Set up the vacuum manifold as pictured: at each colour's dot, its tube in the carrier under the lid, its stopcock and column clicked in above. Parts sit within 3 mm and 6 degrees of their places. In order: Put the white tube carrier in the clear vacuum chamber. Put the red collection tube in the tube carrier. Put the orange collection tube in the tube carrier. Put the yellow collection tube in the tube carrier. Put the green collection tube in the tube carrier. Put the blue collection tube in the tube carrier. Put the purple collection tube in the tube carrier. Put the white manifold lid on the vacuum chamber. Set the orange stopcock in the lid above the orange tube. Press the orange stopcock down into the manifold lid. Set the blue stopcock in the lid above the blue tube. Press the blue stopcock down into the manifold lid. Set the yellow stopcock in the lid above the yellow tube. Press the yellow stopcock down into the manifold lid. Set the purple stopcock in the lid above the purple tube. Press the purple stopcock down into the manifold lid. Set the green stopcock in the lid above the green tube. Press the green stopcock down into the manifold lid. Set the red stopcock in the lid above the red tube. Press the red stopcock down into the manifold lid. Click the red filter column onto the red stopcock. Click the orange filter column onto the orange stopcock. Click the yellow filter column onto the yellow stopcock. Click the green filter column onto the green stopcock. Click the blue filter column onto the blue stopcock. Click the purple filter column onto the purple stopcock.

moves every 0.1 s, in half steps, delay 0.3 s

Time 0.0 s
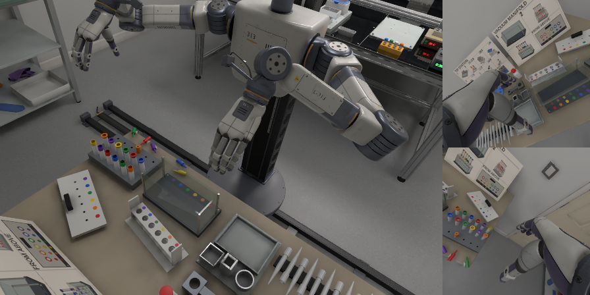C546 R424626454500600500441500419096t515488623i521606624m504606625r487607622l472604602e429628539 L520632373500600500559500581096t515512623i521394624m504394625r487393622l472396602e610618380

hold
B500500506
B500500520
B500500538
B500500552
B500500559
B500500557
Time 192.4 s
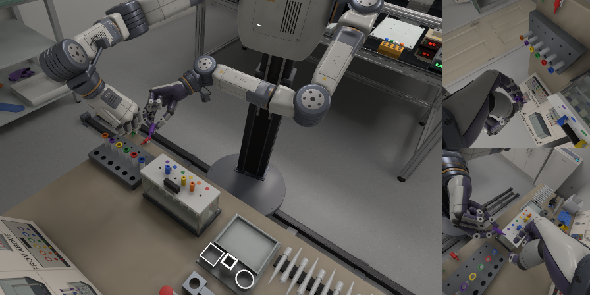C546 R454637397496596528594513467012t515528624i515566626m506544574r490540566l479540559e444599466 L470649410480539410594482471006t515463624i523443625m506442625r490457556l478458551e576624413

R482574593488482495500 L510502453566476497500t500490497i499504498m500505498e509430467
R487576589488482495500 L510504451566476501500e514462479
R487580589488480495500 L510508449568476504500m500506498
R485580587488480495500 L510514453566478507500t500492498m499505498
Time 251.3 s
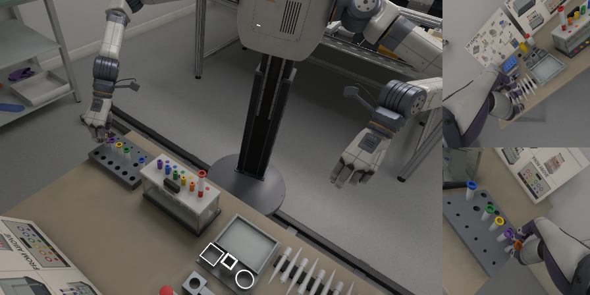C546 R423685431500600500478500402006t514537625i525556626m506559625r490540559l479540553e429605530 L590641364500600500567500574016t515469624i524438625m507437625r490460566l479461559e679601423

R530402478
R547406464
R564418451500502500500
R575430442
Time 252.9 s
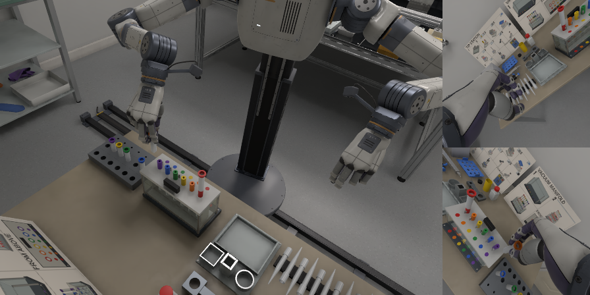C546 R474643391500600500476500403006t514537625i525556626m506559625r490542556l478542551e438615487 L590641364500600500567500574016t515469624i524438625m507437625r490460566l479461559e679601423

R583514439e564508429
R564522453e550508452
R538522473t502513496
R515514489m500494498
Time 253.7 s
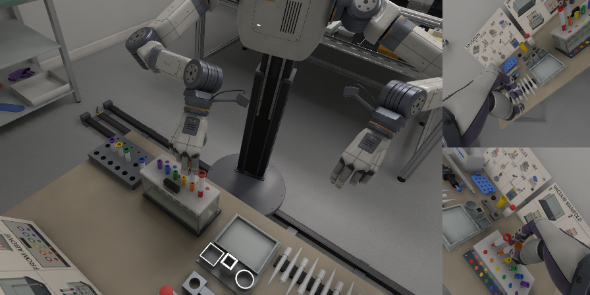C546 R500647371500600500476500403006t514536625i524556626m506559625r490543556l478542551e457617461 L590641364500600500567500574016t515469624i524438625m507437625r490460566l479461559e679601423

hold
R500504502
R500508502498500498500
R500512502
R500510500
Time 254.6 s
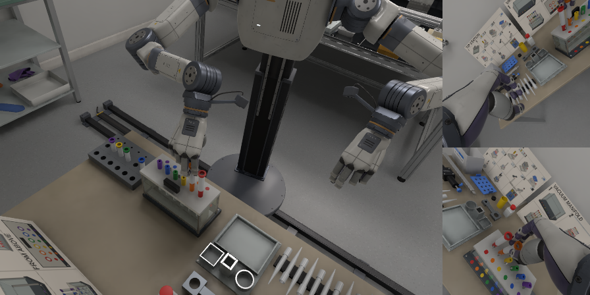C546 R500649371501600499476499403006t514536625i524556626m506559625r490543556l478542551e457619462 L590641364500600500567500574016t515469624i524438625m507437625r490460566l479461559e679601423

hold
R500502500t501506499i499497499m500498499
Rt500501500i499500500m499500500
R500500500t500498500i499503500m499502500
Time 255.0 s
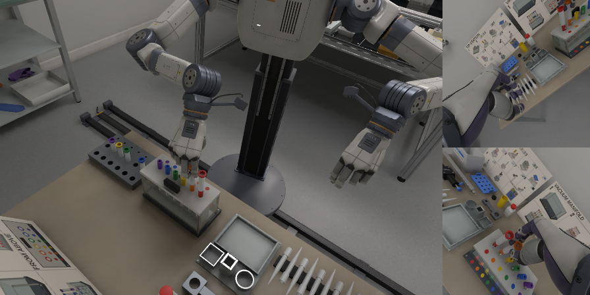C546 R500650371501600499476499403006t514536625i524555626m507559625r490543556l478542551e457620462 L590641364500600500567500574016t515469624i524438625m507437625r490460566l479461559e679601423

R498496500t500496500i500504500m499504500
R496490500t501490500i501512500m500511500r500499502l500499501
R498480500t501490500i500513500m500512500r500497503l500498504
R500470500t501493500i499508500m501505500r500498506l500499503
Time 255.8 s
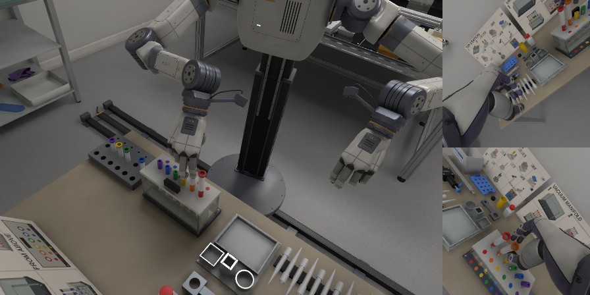C546 R499647371501600499476499403031t515525625i524569626m506572625r490540559l478540554e457618462 L590641364500600500567500574016t515469624i524438625m507437625r490460566l479461559e679601423

R503508516r500500502
R500514504r500500502l500500501
R500518498r500500502
R498522498r500500502
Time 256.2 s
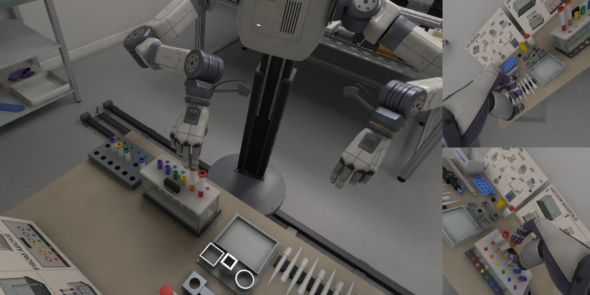C546 R500643375501600498476499403029t515525625i524569626m507568625r490540563l479539558e455618463 L590641364500600500567500574016t515469624i524438625m507437625r490460566l479461559e679601423

R498526500
R496526500i500501500
Rm500502501
R498514502
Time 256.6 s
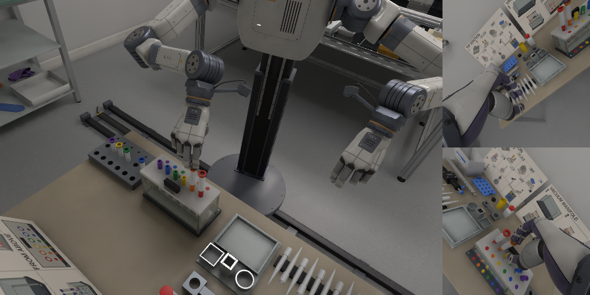C546 R501644376501600497476497403027t514525625i524567625m506567625r490540565l479539559e455619464 L591640364500600500567501574016t515469624i524438625m507437625r490460566l479461559e679601423

R500504504i500503501m500503502
R500496502m500503502
R500492500m500503502
R500492500m500502501
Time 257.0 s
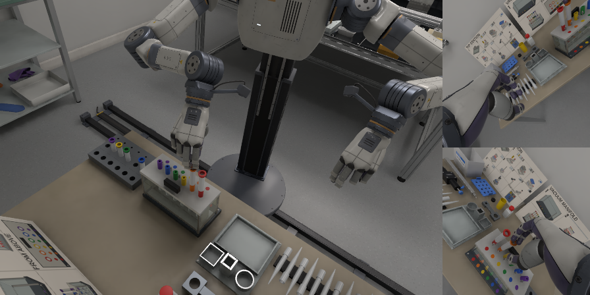C546 R500644376501600497476497403027t514525625i524567625m506567624r490540566l479539559e455619464 L591640364500600500567501574016t515469624i524438625m507437625r490460566l479461559e679601423

Ri500499500m500500499
Rm500499499
Rm500499499
Rm500499500
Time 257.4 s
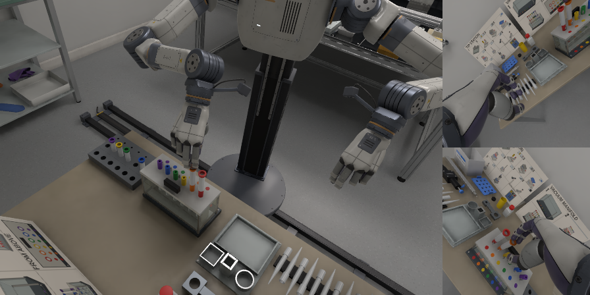C546 R500643376501600498476499403030t514525625i524569626m506570627r490540566l479539559e455618463 L590641364500600500567500574016t515469624i524438625m507437625r490460566l479461559e679601423

R487496509t501496500i500504500m500503500
R466486523e470490526
R440490541e452490546
R426506552e444496566
R419524558e445502578
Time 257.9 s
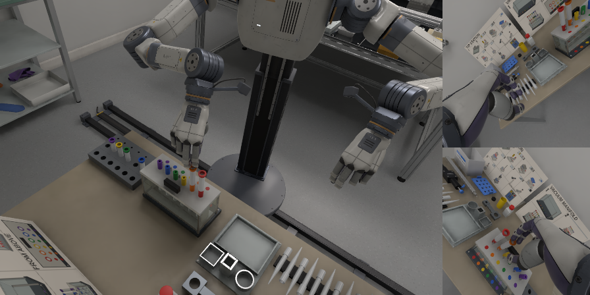C546 R500643376501600499476499403030t515524625i524569626m506569625r490540566l479539559e455618464 L590641364500600500567500574016t515469624i524438625m507437625r490460566l479461559e679601423

R417532557
R417536555
R417538555502498500500
R419540556
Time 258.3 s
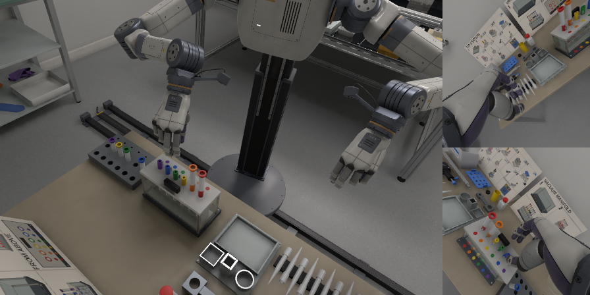C546 R486643386501600498476499403036t515521625i524572626m506572626r490540566l479539559e445617476 L590641364500600500567500574016t515469624i524438625m507437625r490460566l479461559e679601423

R421542556
R421544556
R421546554
R423548554502500502500e478472576
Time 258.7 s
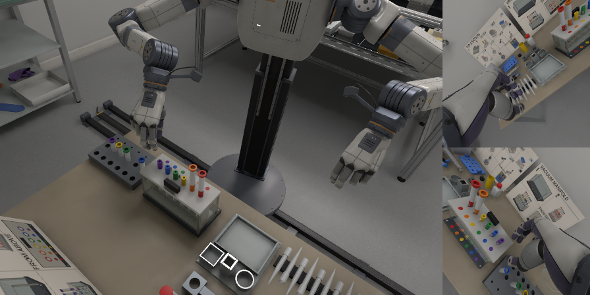C546 R470651397501600499477499403036t515521625i524572626m506572626r490540566l479539559e436617494 L590641364499600500567501574016t515469624i524438625m507437625r490460566l479461559e679601423

R424550552
R424554550
R428560550
R438556543
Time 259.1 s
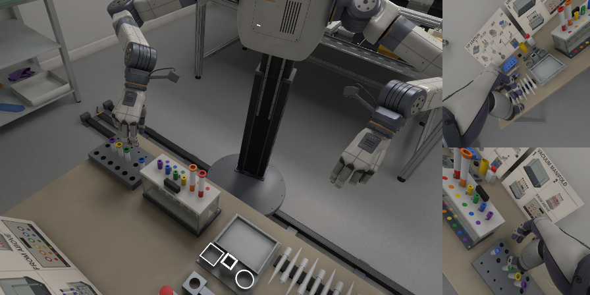C546 R455660409500600500477500403036t515521625i524572626m506572626r490540566l479539559e431613511 L590641364500600500567501574016t515469624i524438625m507437625r490460566l479461559e679601423

R455550532
R474536518
hold
R498504500500498500500
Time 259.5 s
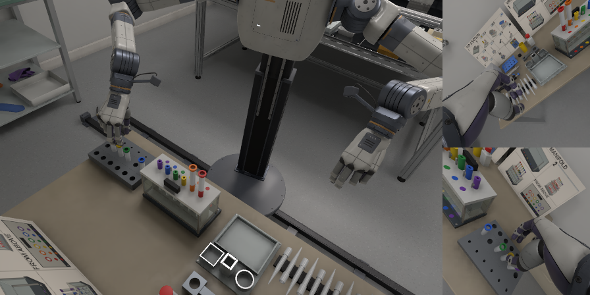C546 R441671419500600500477500403036t515521625i524572626m506572626r490540566l479539559e430608523 L590640364500600500567501574016t515469624i524438625m507437625r490460566l479461559e679601423

hold
R500500500500500500500
hold
hold
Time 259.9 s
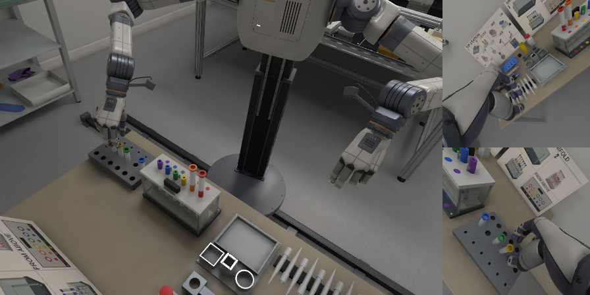C546 R437676421500600500477500403036t515521625i524572626m506572626r490540566l479539559e430608525 L590641364500600500567500574016t515469624i524438625m507437625r490460566l479461559e679601423

R500522498t500508500i500494500m500495500
R500542498
R500548500i500494500m500495500
R498538500t500506500i500494500m500494500
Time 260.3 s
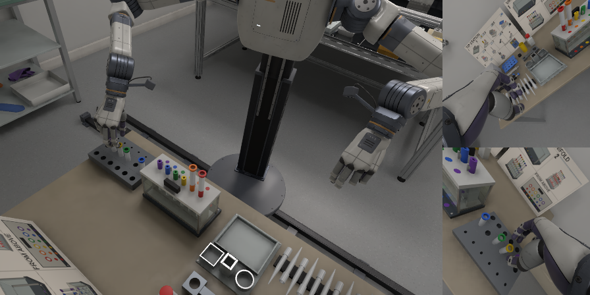C546 R437676421500600500477500403036t515521625i524572626m506572626r490540566l479539559e430608525 L590641364500600500567500574016t515469624i524438625m507437625r490460566l479461559e679601423

R500522500t500505500i500494500m500495500
Rt500506500i500494500m500494500
R500502500t500506500i500494500m500494500
Rt499506500i500494500m500494500
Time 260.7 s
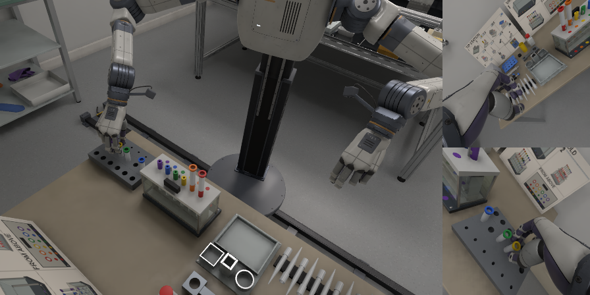C546 R437684421500600500477500403019t515530625i524564626m506565626r490540566l479539559e431612523 L590641364500600500567500574016t515469624i524438625m507437625r490460566l479461559e679601423

Rt499501499i500494499m500497499
Rt500506498i499498499
Rt501512496i499497498m500496497r500500498l500500498
Rt502518494i499495498m500494497r500500497l501500497
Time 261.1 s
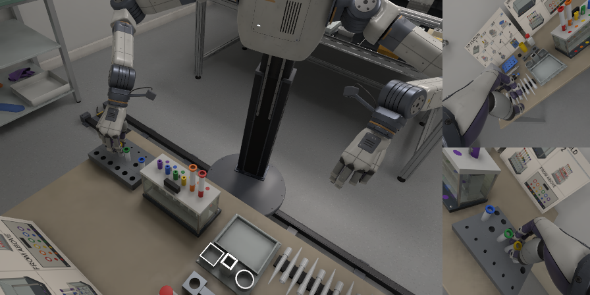C546 R437685421500600500477500403009t515535626i524558626m506559626r490540566l479539559e431613523 L590641364500600500567500574016t515469624i524438625m507437625r490460566l479461559e679601423

Ri499493498m500493497
Rt502515495m499492497r500500497l501501497
Ri498493497r500500497
Rl500500498
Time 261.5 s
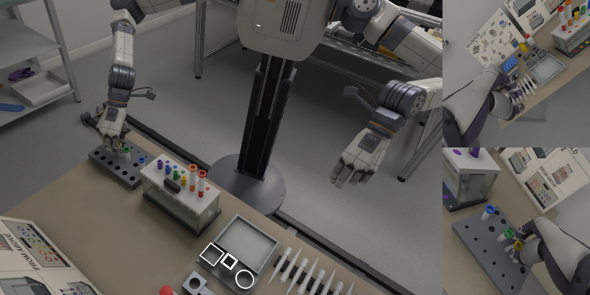C546 R437685421500600500477500403007t515537624i524558625m507560625r490540564l479539557e431613523 L590641364500600500567500574016t515469624i524438625m507437625r490460566l479461559e679601423

Rr500500497l500500498
hold
Rr500501497l500501498
R500488500
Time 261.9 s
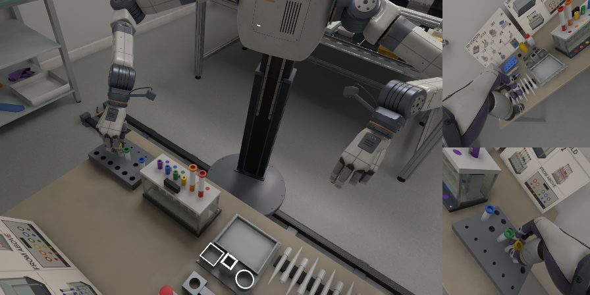C546 R437685421500600500477500403006t516537624i524557625m506559625r490540561l479540555e431613523 L590641364500600500567500574016t515469624i524438625m507437625r490460566l479461559e679601423

R500466500
R504438496r500501499l500501499
R513412489
R530402476
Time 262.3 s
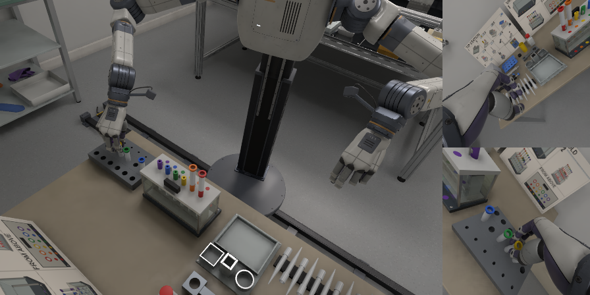C546 R437683421500600500477500403006t516537624i524557625m506559625r490541558l479541552e431612523 L590641364500600500567500574016t515469624i524438625m507437625r490460566l479461559e679601423

R547406464t501514495r499501499l500501499
R564416451e500504446
R573428442
R579440436
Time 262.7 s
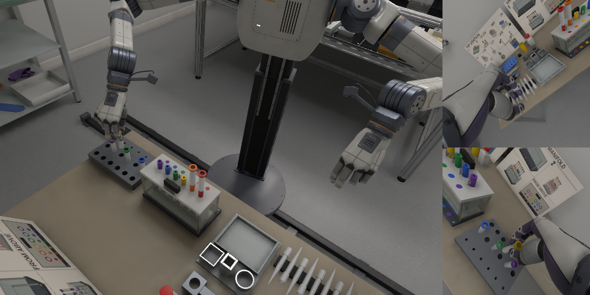C546 R441666418500600500477500403006t516537624i524557625m506559625r490541557l478541552e429608523 L590640364500600500567500574016t515469624i524438625m507437625r490460566l479461559e679601423

R586450433500502500500
R588456431
R590462431
R590468429
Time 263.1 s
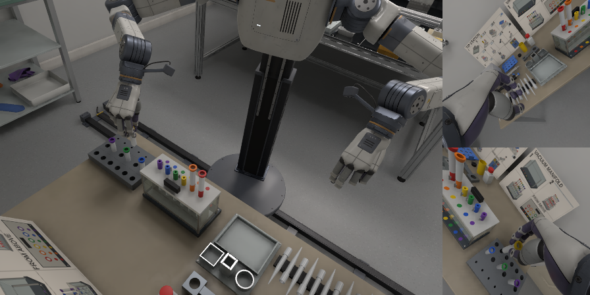C546 R456653406500600500477500403006t516537624i524557625m506559625r490542556l478542551e430610510 L590641364500600500567500574016t515469624i524438625m507437625r490460566l479461559e679601423

R592476429e549508396
R592484429e554504400
R592492429e560504405
R581504436
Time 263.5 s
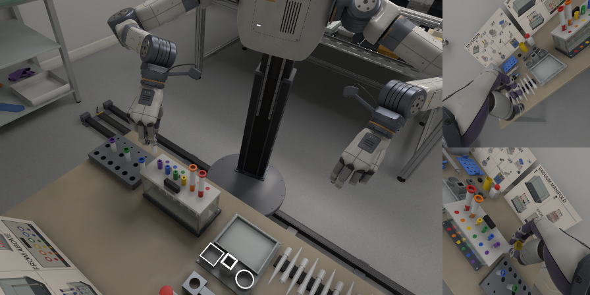C546 R473645392500600500476500403006t516537624i524557625m506559625r490542556l478542551e437615489 L590641364500600500567500574016t515469624i524438625m507437625r490460566l479461559e679601423

R562516451
R536520473
R515512489498502500500
hold
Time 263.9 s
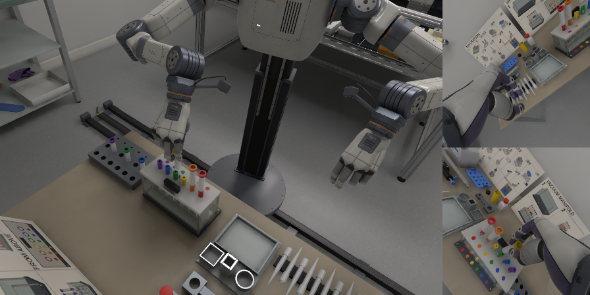C546 R490645378500600500476500403006t516537624i524557625m506559625r490542556l478542551e449616470 L591641364500600500567500574016t515469624i524438625m507437625r490460566l479461559e679601423

hold
hold
hold
R502504502500498504500
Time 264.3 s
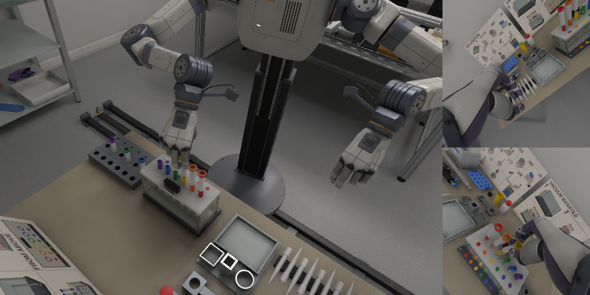C546 R493647376500600500476500403006t516537624i524557625m506559625r490542556l478542551e453618466 L590640364500600500567500574016t515469624i524438625m507437625r490460566l479461559e679601423

R504506504497498508500
R504508504
R502508502
R500510500
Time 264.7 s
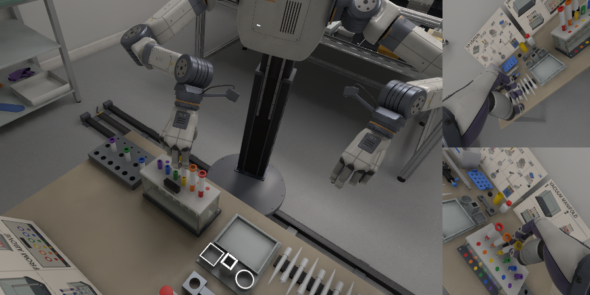C546 R494647376498600499476499403006t516537624i524557625m506559625r490542556l478542551e453618466 L590641364500600500567500574016t515469624i524438625m507437625r490460566l479461559e679601423

R500510500
R500510500
R500508500
R500506500
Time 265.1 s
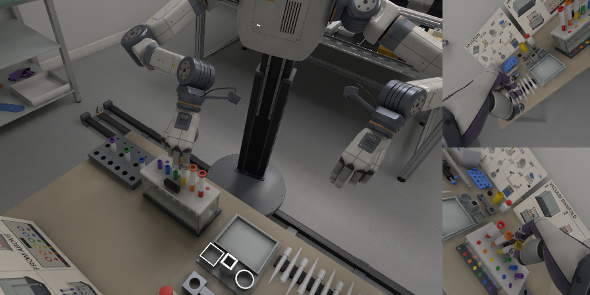C546 R494649376496600498476498403006t516537624i524557625m506559625r490542556l478542551e453619467 L590641364500600500567500574016t515469624i524438625m507437625r490460566l479461559e679601423

hold
hold
Rt500510496i499495498m500494497r500501500
Rt500504499i500498499m500498499
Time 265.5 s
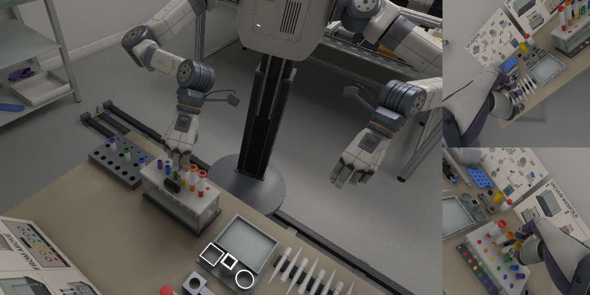C546 R494650376496600498476498403006t516537624i524557625m506559625r490542556l478542551e453619467 L590641364500600500567500574016t515469624i524438625m507437625r490460566l479461559e679601423

R500502500t500499500i500501500m500501500r500499500
Rt500497500i500504500m500503500r500499500
Rt500495500i500505500m500505500
Rt500489500i500511500m500511500r500499504l501498502
Rt500491500i500509500m500508500l501497504
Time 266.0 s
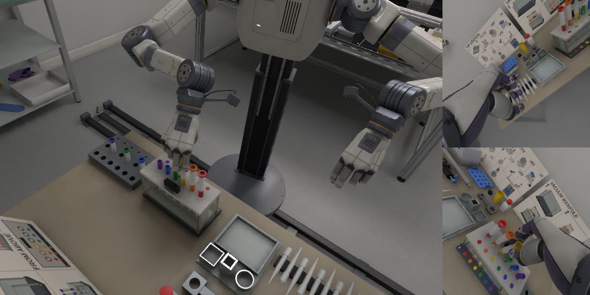C546 R494650376496600498476498403008t515536625i524558625m506560625r490542556l478542551e453619467 L590641364500600500567500574016t515469624i524438625m507437625r490460566l479461559e679601423

Rt500495500i500505500m500504500r500499507l500498504
Rm501499500
Rr500500504l500500502
hold
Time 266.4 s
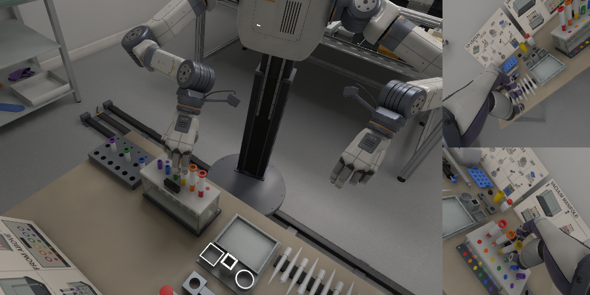C546 R494651376496600498476498403027t515527625i524568625m506569625r490541559l478540553e453620467 L590641364500600500567500574016t515469624i524438625m507437625r490460566l479461559e679601423

R500498498r500500502l501500502
R498494498
R498488500l500500502
R498480500l500500502
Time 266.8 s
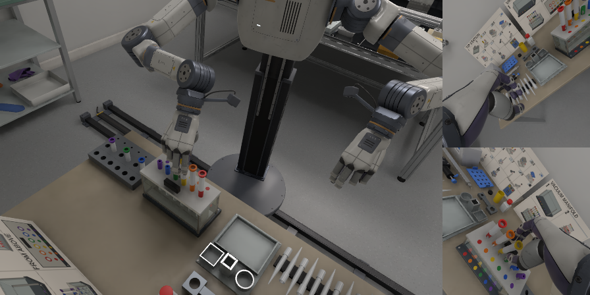C546 R494651376496600498476498403028t515525624i524568625m507568625r490540565l478540556e453620467 L590641364500600500567500574016t515469624i524438625m507437625r490460566l479461559e679601423

R500468500
R502462502
R505472516
R506488529
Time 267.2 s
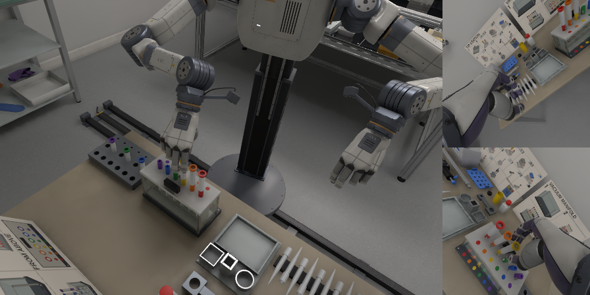C546 R493648376496600498476498403028t515525624i524568625m507568625r490540566l478540559e453619467 L590641364500600500567500574016t515469624i524438625m507437625r490460566l479461559e679601423

R504500526
R503508514
R502516504
R500520498
